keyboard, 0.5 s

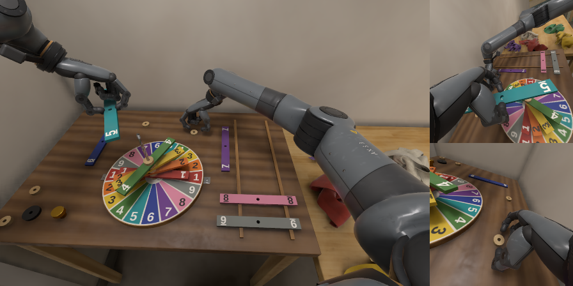R -74 505 551, -7 95 -30, -93 5 36, 23, tips 18 19 107, 26 74 109, 6 44 75, -13 41 66. L -257 288 383, 13 96 -24, -81 -4 -59, 12, tips 17 -26 108, 26 -64 110, 6 -45 63, -14 -43 57. Base. Camera 524, 0 73 69, 100 0 0

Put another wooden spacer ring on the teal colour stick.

L> d70 f15 s26 e28 x12 thumb 0 3 1 index 1 -3 2
